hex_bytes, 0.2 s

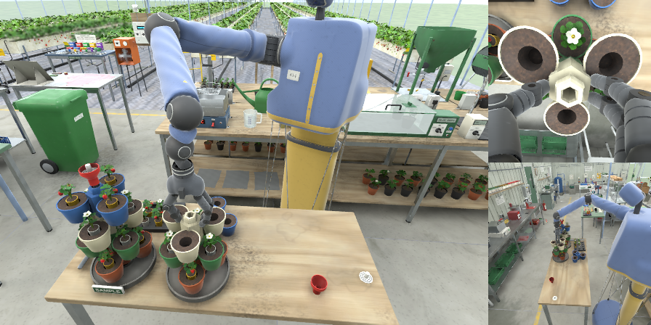R -169 603 602, 1 100 0, 100 -1 -6, 57, tips 0 -41 176, 15 39 178, -15 39 178. Base. Camera 895, 0 54 84, 100 -1 0

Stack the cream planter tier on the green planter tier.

8048007E980080080099A8007B4807800840807800840807800800800
